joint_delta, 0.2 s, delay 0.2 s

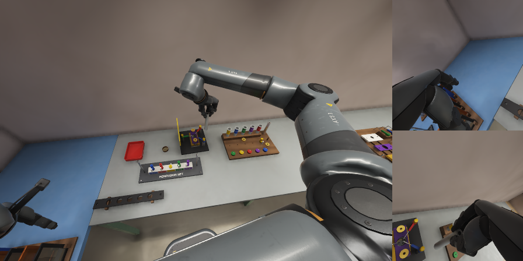R joints 69 57 -61 92 -130 105 -78, 591 -225 287, -4 -4 -100, 49 -87 2, 6, tips 17 34 123, 24 56 125, 6 57 124, -14 43 56. L joints 29 133 -49 144 -118 60 -67, 329 402 263, 0 1 -100, -51 -86 -1, 96, tips 17 13 122, 29 -106 123, 6 -107 125, -18 -107 121. Torso joints 728. Base. Head -17 48. Camera 126 -24 722, 64 -20 -74, -30 -95 0

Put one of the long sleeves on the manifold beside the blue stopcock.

R639366380450574492567494t504528487i499484493m500485492r500500500 L500501500501500499500500
